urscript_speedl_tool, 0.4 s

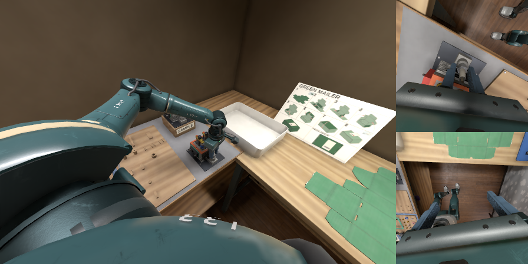R 452 88 -8, 0 100 0, 79 0 -62, 110. L 77 522 417, 0 100 0, -63 0 -78, 27. Base. Head 38 42. Camera 581, 0 67 74, 100 0 0

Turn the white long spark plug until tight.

speedl(in_tool([0.000, 0.000, 0.000, 0.00, 0.00, 0.00]), a=5) # right
rq_move(0) # right
speedl(in_tool([-0.002, 0.001, -0.035, 0.00, 0.00, 0.00]), a=5) # left
rq_move(192) # left
set_base([0.000, 0.000, 0.000])
set_head([0.00, 0.00])
